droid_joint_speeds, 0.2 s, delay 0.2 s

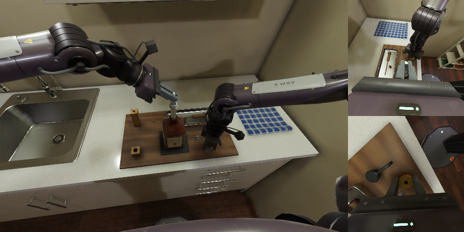R joints 106 43 -127 112 -62 1 -86, 425 -202 35, 0 0 -100, -87 49 0, 38. L joints 116 39 -108 107 -31 30 89, 479 -50 294, 0 -75 -66, -100 0 0, 7. Torso joints 813. Base. Camera 133 -10 610, 64 -8 -76, -12 -99 0

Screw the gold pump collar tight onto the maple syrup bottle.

[0.01, 0.00, 0.00, 0.01, -0.01, 0.01, 0.00, 0.74, -0.16, -0.02, -0.13, 0.00, 0.12, -0.14, -0.14, 1.00, -0.004, 0.000, 0.000, 0.00]
